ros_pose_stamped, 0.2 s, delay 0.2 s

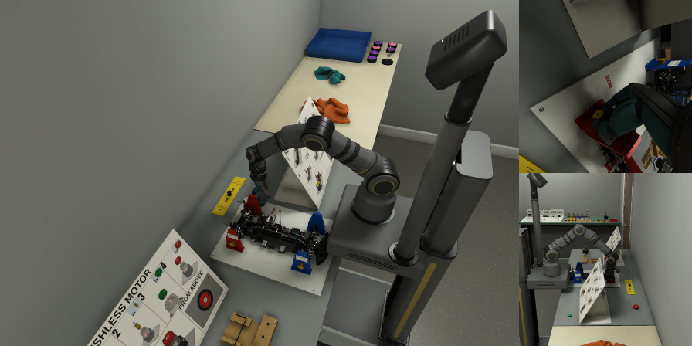R 493 62 49, 43 43 -79, -88 0 -47, 7, tips 13 25 104, 13 54 105, 5 37 61. Base. Camera 68 870 1066, 32 -66 -68, -92 -39 -6
pose: {position: {x: 0.4934, y: 0.0619, z: 0.0487}, orientation: {x: -0.706, y: 0.632, z: -0.014, w: 0.320}}
gripper: {position: 0.0074}
thumb: {thumb_x: 0.0126, thumb_y: 0.0250, thumb_z: 0.1036}
index: {index_x: 0.0131, index_y: 0.0535, index_z: 0.1047}
middle: {middle_x: 0.0053, middle_y: 0.0365, middle_z: 0.0610}
base: {forward: 0.0000, left: 0.0000, turn_left: 0.000}

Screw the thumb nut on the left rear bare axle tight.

pose: {position: {x: 0.4916, y: 0.0606, z: 0.0492}, orientation: {x: -0.706, y: 0.652, z: 0.034, w: 0.275}}
gripper: {position: 0.0000}
thumb: {thumb_x: 0.0149, thumb_y: 0.0473, thumb_z: 0.0957}
index: {index_x: 0.0160, index_y: 0.0324, index_z: 0.0964}
middle: {middle_x: 0.0054, middle_y: 0.0366, middle_z: 0.0561}
base: {forward: -0.0001, left: 0.0002, turn_left: 0.000}
